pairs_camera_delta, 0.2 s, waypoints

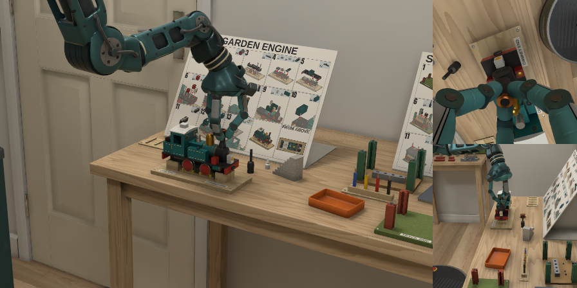R 14 -26 1608, -3 94 33, -99 2 -15, 8, tips 0 -12 153, 11 6 153, -10 6 152. Base. Camera 1433, 2 -94 -33

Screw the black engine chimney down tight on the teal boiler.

position x=+0 y=+0 z=+0 rotation rx=-1.0 ry=+24.1 rz=+8.2 grip=-8 thumb thumb_x=+0 thumb_y=+12 thumb_z=-6 index index_x=-14 index_y=-8 index_z=-9 middle middle_x=+14 middle_y=-9 middle_z=-8 | base forward=+0 left=+0 turn_left=+0.0
